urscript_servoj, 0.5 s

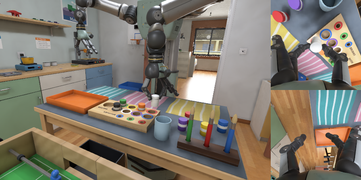R joints 124 56 -132 113 -70 11 44, 479 -339 270, 1 1 -100, -15 99 1, 56, tips 0 -38 145, 23 99 132, 0 36 147, -23 99 132. L joints 89 38 -115 87 -68 1 -76, 546 266 115, -4 4 -100, 82 -57 -5, 28, tips 0 24 145, 23 -94 136, 0 -22 146, -23 -94 136. Torso joints 849. Base. Camera 1072 542 318, -77 -56 -29, -59 80 2
servoj([2.1597, 0.9783, -2.3049, 1.9764, -1.2261, 0.1977, 0.7631]) # right
rq_move(142) # right
set_thumb([0.000, -0.038, 0.145]) # right
set_index([0.023, 0.099, 0.132]) # right
set_middle([0.000, 0.036, 0.147]) # right
set_ring([-0.023, 0.099, 0.132]) # right
servoj([1.5565, 0.6575, -2.0004, 1.5135, -1.1836, 0.0166, -1.3222]) # left
rq_move(198) # left
set_thumb([0.000, 0.024, 0.145]) # left
set_index([0.023, -0.094, 0.136]) # left
set_middle([0.000, -0.022, 0.146]) # left
set_ring([-0.023, -0.094, 0.136]) # left
set_torso([0.849])
set_base([0.000, 0.000, 0.0000])

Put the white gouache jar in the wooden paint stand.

servoj([2.1606, 0.9796, -2.3048, 1.9776, -1.2263, 0.1978, 0.7630]) # right
rq_move(141) # right
set_index([0.023, 0.103, 0.128]) # right
set_ring([-0.023, 0.103, 0.128]) # right
servoj([1.5214, 0.3970, -1.9585, 1.2883, -1.2152, 0.0707, -1.2724]) # left
rq_move(228) # left
set_thumb([0.000, 0.011, 0.141]) # left
set_index([0.023, -0.095, 0.136]) # left
set_middle([0.000, -0.003, 0.139]) # left
set_ring([-0.023, -0.095, 0.136]) # left
set_base([0.000, 0.000, 0.0001])
